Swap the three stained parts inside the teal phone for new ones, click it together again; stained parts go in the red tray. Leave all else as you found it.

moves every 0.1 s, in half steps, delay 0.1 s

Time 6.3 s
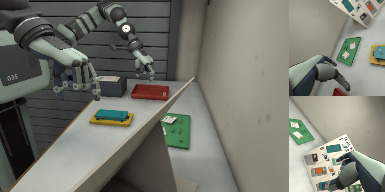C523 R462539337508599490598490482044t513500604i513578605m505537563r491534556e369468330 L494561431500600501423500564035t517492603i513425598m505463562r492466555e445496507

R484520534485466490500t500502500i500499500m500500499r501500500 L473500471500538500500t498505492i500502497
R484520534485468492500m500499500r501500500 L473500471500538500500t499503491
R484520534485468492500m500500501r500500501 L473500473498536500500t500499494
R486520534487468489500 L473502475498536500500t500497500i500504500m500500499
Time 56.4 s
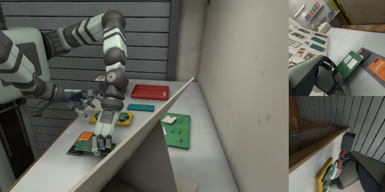C523 R443585406576564489515500599040t512503604i513575605m505536563r492534556e414500337 L465591358492600502514499599024t513486591i513436591m505463554r492464548e465509444

L498504502
hold
hold
hold
hold
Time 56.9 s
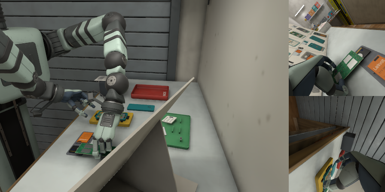C523 R443585406576564489515500599040t512503604i513575605m505536563r492534556e414500337 L465593358493600501514500599024t513486591i513436591m505463554r492464548e465510443

hold
L498498502
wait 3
L498502500500500502500
L498506500501500506500
L498508500501500508500
L498510500499500508500
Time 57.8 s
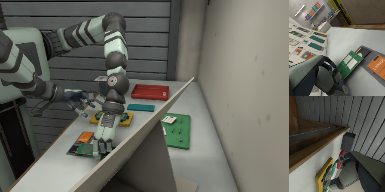C523 R443585406576564489515500599040t512503604i513575605m505536563r492534556e414500337 L465593359491600502514500599024t513486591i513436591m505463554r492464548e465511443

L498510500
L498510500500500502500
L498504500t500499500i500501500
L498500500t500501500i500499500
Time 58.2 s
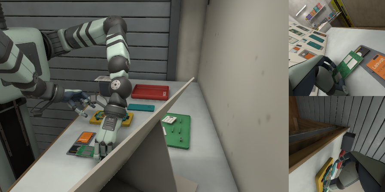C523 R443585406576564489515500599040t512503604i513575605m505536563r492534556e414500337 L465595358487599501514501599024t513486590i513436591m505463554r492464548e466513443

L498498500
Lt500502500i500499500
L498496500t499502500i500498500
Lt499504501i499497500
Lt499502500i499497500m500500502r500501502
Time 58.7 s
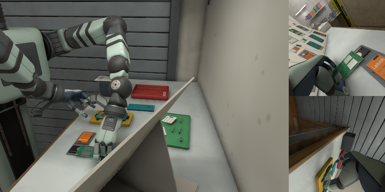C523 R443585406576564489515500599040t512503604i513575605m505536563r492534556e414500337 L465595358487599502514500599027t513488590i513434591m505463554r492464548e466513443

Lm500500505r500501504
Lm500500505r500502505
Li500499500m500500505r500501504
Lm500500504r500501503
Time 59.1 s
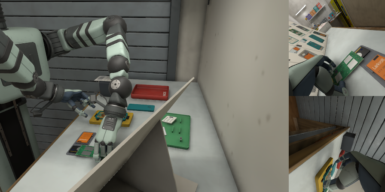C523 R443585406576564489515500599040t512503604i513575605m505536563r492534556e414500337 L465595358487599502514500599030t512490591i513432591m505463559r492466553e466513443

Lr500500502
Rt500502500i500498500 L498496502
Rt500505500i500494500 L498484502
Rt500508500i500491500 L498470504
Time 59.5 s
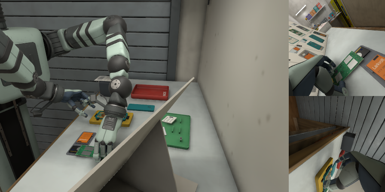C523 R443585406576564489515500599039t512504604i513574605m505536563r492534556e414500337 L465595359487599502514500599030t512490591i513431591m505463562r492466555e466513443

Rt500510500i500489500 L500462522500500498500
Rt500510500i500489500 L503462546500500496500t501499500i500502500
Rt500510500i500490500 L506472574499500494500t500497500i500503500
Rt500508500i500495500 L508484594499500492500t500499500i500501500e503478586
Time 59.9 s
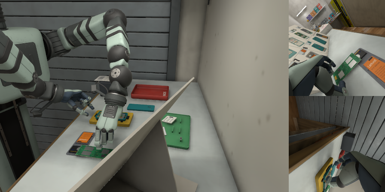C523 R443585406576564489515500599022t512515605i513562605m505536563r492534556e414500337 L466587365489599501514500599029t513489591i513432591m505463562r492466555e465507448

Rt500502500i500496500 L509492602499500492500e502488594
Rt500503500 L509498604499500492500
Rt501506499i501492499m500500499r500500499 L509498602501500492500
R500498500t500501500i500499500m500500499 L507498598501498492500
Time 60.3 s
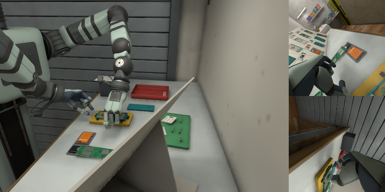C523 R443585407576564489515500599015t512519605i513558605m505536563r492534556e414500337 L468586383494600500514501599028t512488591i513433591m505463562r492466555e465503468

R512498499t500501500m500501500 L505500584499498492500
R530498499m500500501 L505502568499500494500
R550498499 L503506546
R560500497 L501510526502500498500
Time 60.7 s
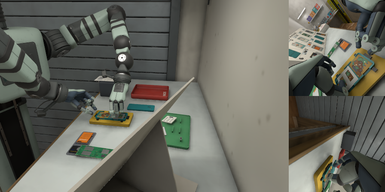C523 R447584407576564489515500599012t513522604i513556605m505537563r492534555e414500337 L470586403500600500513501599028t512488591i513433591m505463562r492466555e461502485

R550508497 L499506510
R532516497
R512518499
R502514500
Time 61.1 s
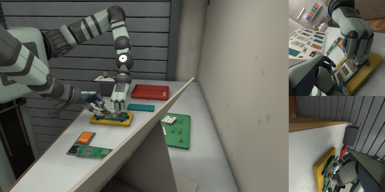C523 R457587406576565489515500599012t513522605i513556605m505537563r492534555e414501337 L470588405500600500513500599028t512488591i513433591m505463562r492466555e460503488

R498508500
Ri500501500
R498506498i500502500 L500500500
R498506498498500500500
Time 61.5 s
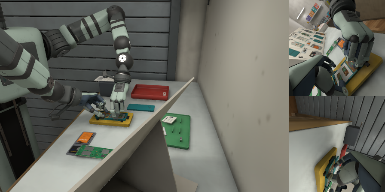C523 R457588406576564489515499599012t512521605i512556605m505537563r492534555e415503337 L470587405500600500513500599028t512488591i513433591m505463562r492466555e460503488

Ri500502501
Rt501500500
Ri500502501 L498500500
L500508500
Ri501503501 L500516500
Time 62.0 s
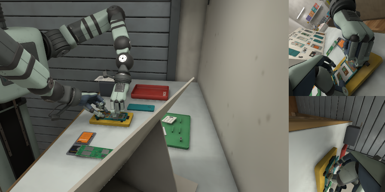C523 R457588406576564489515499599012t512521604i512556605m505536563r492534555e415504337 L470588405500600500513500599028t512488591i513433591m505463562r492466555e460503488

L500518498
L498514498
Ri501504500 L498508500
hold
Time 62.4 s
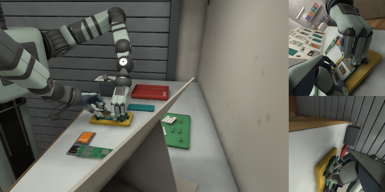C523 R457588406576564489515499599012t513522604i512556606m505536563r492534555e415504337 L470591405500600500513500599028t512488591i513433591m505463562r492466555e462505487

hold
Lt501498500i500502500
Lt501495500i500505500
Rt501503499i501499500m500500499 Li501505500
Rt500507498i501494499m500500498r500500499 Lt501500500i500501500
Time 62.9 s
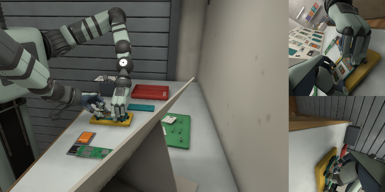C523 R457588406576564489515499599012t513522604i512557605m505536563r492534555e415504337 L470591405500600500513500599026t513487591i513434591m505463562r492466555e462505487

Rt501512497i502490498m500500497r500500497 Lt500498499i500502499m500500499
Rt501513497i502489497 Lt500497499i500503499m500500498r500500498
Rm500500497 Lt500496499i501504499m500500497
Rt501511497i502493498m500500497r500500498 Lr500500497
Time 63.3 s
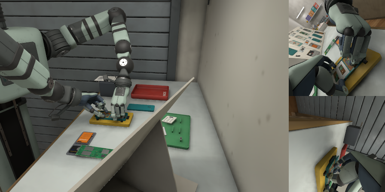C523 R457588406576564489515499599010t513523604i513554604m505537560r492534552e415504337 L470591405500600500513500599025t513486590i513435591m505463561r492466554e462505487

Rt501507499i501498500r500500498 Lm500500497
Rt500505499i500500501m500500497r500500498 Lr500499498
Rt500503499i500502501r500501498
Rt500502500i500503501r500501499
Rt500501500i500504501m500500501r500501501
Ri500505501m500500502r500500502 L498498498
Rm500500503r500500503 L498496498
Rm500500503r500499502
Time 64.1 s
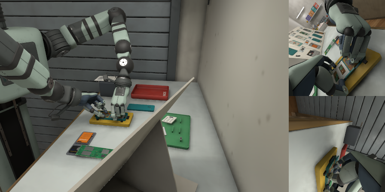C523 R457588406576564489515500599009t513523604i513552604m505537557r492535551e415503337 L470591405500600500513500599025t513486590i514435591m505463557r492465551e462505487

Rt500500499i500505501r500499502 L498494498
Rm500500502 Lt500494499i500505499m500500498r500500498
L498494500t500493499i500506499
Rr500500501 Li501507498m500500498
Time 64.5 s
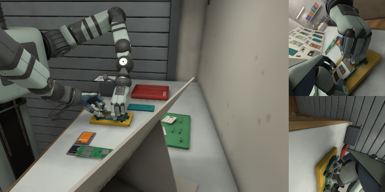C523 R457588406576564489515500599009t512523604i513552604m505536560r492534553e415503337 L470591405500600500513500599025t513486591i514436591m505463556r492465550e461504487

Rt500503500i500502501 L498496500t501492498i501508498m500500498r500499498
Rt501506499i501499500m500500498r500501498 L498496500
Rt501508499i501498500m500500497r500500498 L500490500
Rt501507499i501499500r500500498 L500486500m500499498r500499499
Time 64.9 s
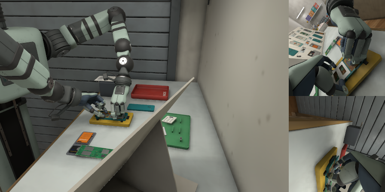C523 R457588406576564489515500599009t512523604i513552604m505536560r492534554e415503337 L470590405500600500513500599024t513486591i513436592m505463554r492464548e461504487

Rt500505499i500501500m500500497r500500498
Rt500503500i500502501m500501498
Ri500503501m500501500r500501499
Rt501501500m500500501
Ri500504501m500500502r500500501
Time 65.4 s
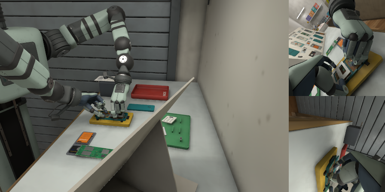C523 R457588406576564489515500599009t512523604i513553604m506537557r492535550e415503337 L470588405500600500513500599025t514486591i513435592m505462553r492463547e461503488

Rm500500502r500499502
Rm500500503
Rt501500500r500500502
R496504500i500505501 L498498500
R494494501 L498490498
R490484501m500500501r500500501 L496484496500504500500
R474480501t500499500i500502501 L489488491500516500500e503500490
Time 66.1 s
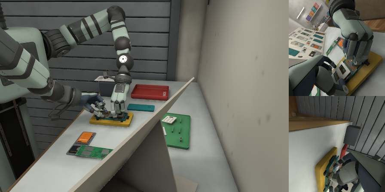C523 R457588406576564489515500599009t513523604i513553604m506537560r492534553e415503337 L470588405500600500513500599025t514486591i513435592m505462553r492463547e460503488

R454486499t500498500m500500502r500499502 L480494482500530500500
R444492500 L472500469500548500500
R446496500 L465500460500562500500
R458500499e503508494 L463500454500570500500
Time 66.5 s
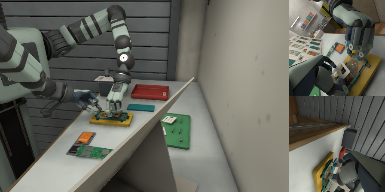C523 R449585406576564489515500599012t513522604i513557605m506537561r492534555e413499337 L467586402500600500533500594025t514486591i513435592m505462553r492463547e462502482

R472500499 L461500454500572500500
R484500500 L459500452500574500500t499492498
L459502454500574500500
R496498500 L459500454500574498500
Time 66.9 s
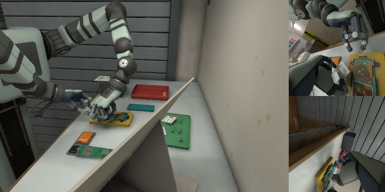C523 R443585406576564489515500599013t513521604i513557605m506537562r492533555e414500337 L460586393500600500571500570025t514486591i513435592m505462553r492463547e464500463

L461500456500574498500
L463502460500572500500
L468508465502570500500
L472512469500554500500
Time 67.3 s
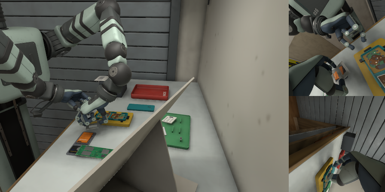C523 R443585406576564489515500599013t513521604i513557605m506537562r492533555e414500337 L452587382500600500599500516025t513486591i513435592m505462553r492463547e459498440

L475516475500536498500
L484520484500518498500
L491520493
L496514498
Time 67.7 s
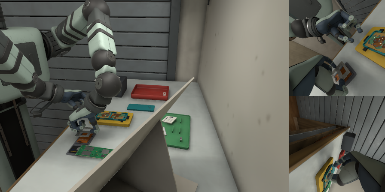C523 R443585406576564489515500599013t513521604i513557605m506537562r492533555e414500337 L447590377500600500599500486025t513486591i513435592m505462553r492463547e453500426

hold
hold
L498498502
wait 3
L500504498502500500500
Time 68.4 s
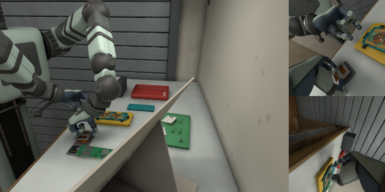C523 R443585406576564489515500599013t513521604i513557605m506537562r492533555e414500337 L447592376501600500599499486025t513486591i513435592m505462553r492463547e453501425

L500508496504500502500
L498512498504502502500
L498512500t499494499i501506498
Lt500498500i501502500
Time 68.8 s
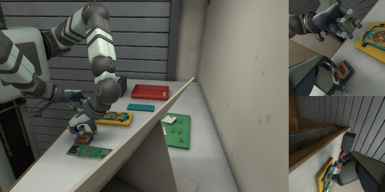C523 R443585406576564489515500599013t513521604i513557605m506537562r492533555e414500337 L447594376500600502599501486025t513486591i513435592m505462553r492463547e453503423

Lt500501500i500500501
Li500499500
Lt500501500
Lt498502500i499498500
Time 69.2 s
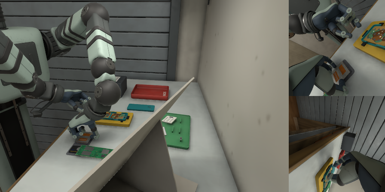C523 R443585406576564489515500599013t513521604i513557605m506537562r492533555e414500337 L447594376500600502599501485026t513487590i513435591m505462553r492463547e453503423

Lt498503501i499496501
Lt498504501i499496501
L498498500t500502500
Lt501501500m500501504r500501503
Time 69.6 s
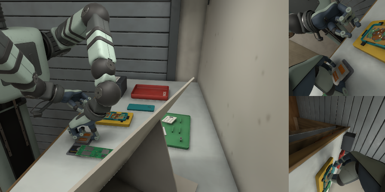C523 R443585406576564489515500599013t513521604i513557605m506537562r492533555e414500337 L447595376500600502599501485030t512489591i513431592m505462553r492463547e453503423

Li500500499m500500505r500502505
L498498502i500501499m500500505r500502506
Lm500500505r500502505
Lm500500504
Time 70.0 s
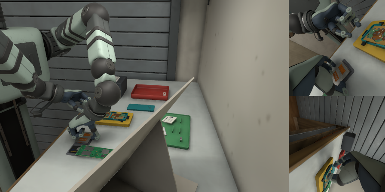C523 R443585406576564489515500599013t513521604i513557605m506537562r492533555e414500337 L447594376500600502599501485031t512490591i513431592m505463557r492465552e453503423

Lm500501504r500500502
hold
hold
hold
R514498502 L498484502
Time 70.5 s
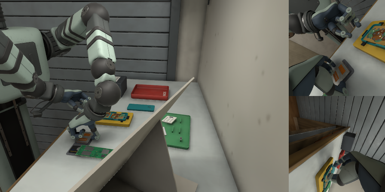C523 R443585406576564489515500599013t513521604i513557605m506537562r492533555e414500337 L447594376500600502599501485031t512490591i513431591m505464562r492466555e453503423

R532498502 L500468504500498500500
R550498501 L507464513500490500500
R559500502 L519468526500478498500i500502500
R550508501 L524478534500458498500t500499500i500501500e536494573
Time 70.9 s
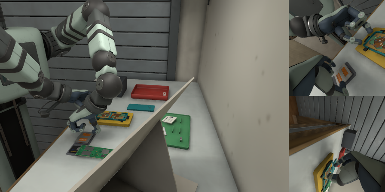C523 R449585406576564489515500599013t513521604i513557605m506537562r492533555e414499337 L447590377500600502599500488031t512490591i513431591m505464562r492466555e453500426

R532516502 L526488535500438500500t501495500i501506499m500500499r500500499e547504596
R514518502 L529496541498428500500t500500499i500501500m500500501r500500501e546510608
R504514502 L533496545498426500500t500498499
L533496547498426500500i500499501m500500501r500500501
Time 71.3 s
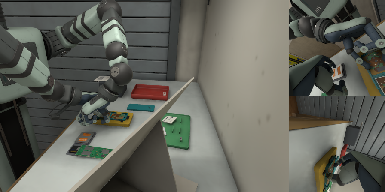C523 R457588406576564489515500599013t513521604i513557605m506537562r492533555e415502337 L454587385500600502594500534027t513488591i513435591m505464562r492466555e461499444

R498506498 L535496548500426498500t500499500
R498506498 L537496548500426498500
L535498546498426500500
L533500541498426500500e492518591
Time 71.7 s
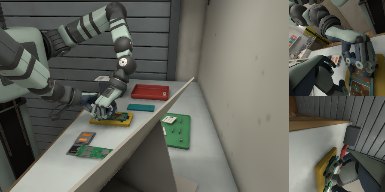C523 R457588406576564489515499599013t513521604i512557605m506537562r492533555e415503337 L462586395500600501562499578026t513487591i513434592m505464563r492466556e464500468

Ri501501500 L528500537500430500500e489516580
L523500530500442498500
Rt500501500 L519502524500456498500
L514506519500476500500
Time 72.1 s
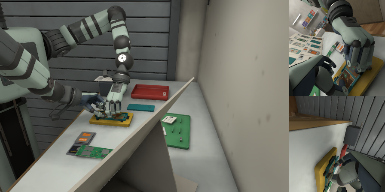C523 R457588406576564489515499599013t513521604i512556605m506537562r492533555e415503337 L468587403500600500520500598026t513487591i513434592m505464563r492466556e462503485

Ri501502501 L512508515500492500500
L507506507
L500502502
hold
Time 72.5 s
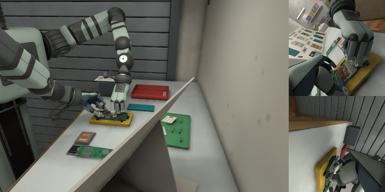C523 R457588406576564489515499599012t513522604i512557605m506537562r492533555e415504337 L470588405500600500513500599026t513487591i513434592m505464563r492466556e461504488

Ri501502501
hold
Rt500500501
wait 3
Rt500499500
hold
Rt500499499
hold
R498500500500500500500
hold
R498500500i501503500
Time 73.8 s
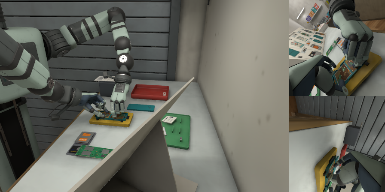C523 R457588406576564489515499599013t512521604i513557606m506537562r492533555e415503337 L470588405500600500513500599026t513487591i513434592m505464563r492466556e461504488

hold
hold
R498504500498500502500
R496508498
R496508498
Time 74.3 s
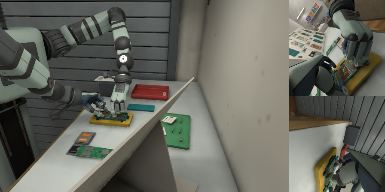C523 R457588406576564489515499599013t512521604i513557605m506537562r492533555e415503337 L470588405500600500513500599026t513487591i513434592m505464563r492466556e461504488

hold
R498508498
Ri501502501
L498500498
L500508498
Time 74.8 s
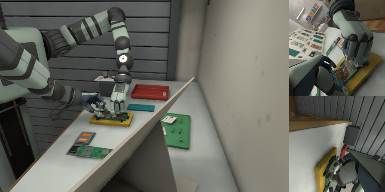C523 R457588406576564489515499599013t512521604i513557605m506537562r492533555e415504337 L470588405500600500513500599026t513487591i513434592m505464563r492466556e461504488

L500518498
L500522500
L500516500
L500510500
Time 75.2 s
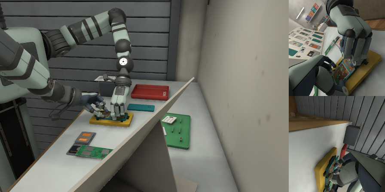C523 R457588406576564489515499599013t512521604i512557605m506537562r492533555e415504337 L470591405500600500514500599026t513487591i513434592m505464563r492466556e462506487

L498504500
L498504500500498500500
Ri501502501
L498504500500500500500t501500500
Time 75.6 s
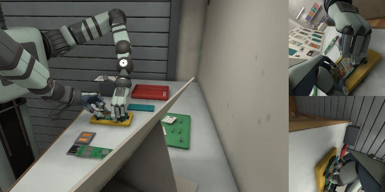C523 R457588406576564489515499599013t512521604i512557605m506537562r492533555e415504337 L470592405500600500513500599026t513487590i513434592m505464563r492466556e462506487

Li500501499
hold
Ri501503501
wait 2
L498502500
Lt501498500
L498500500t501495500
Ri502503500
Lt500501500
Lt500497500i500505500m500500499r500500499
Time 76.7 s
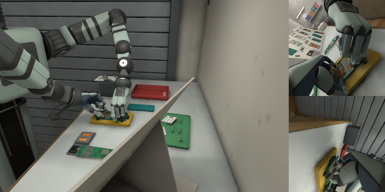C523 R457588406576564489515499599013t512521604i512557606m506537562r492533555e415504337 L470592405500600500513500599024t513486590i513434591m505464563r492466556e462506487

Lm500500498r500500498
Lm500500497r500500497
Lt500496499i500503499
Lt501496499m500500498
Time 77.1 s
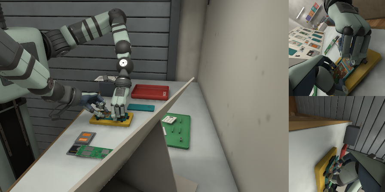C523 R457588406576564489515499599013t512521604i513557605m506537562r492533555e415504337 L470592405500600500513500599023t513486591i514438591m505464561r492466554e462506487

Lt501495499
Ri501503501 Lr500500499
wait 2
L500498500
L500496500
hold
L498496498t500495499i500505499
Ri501503502 L498494498
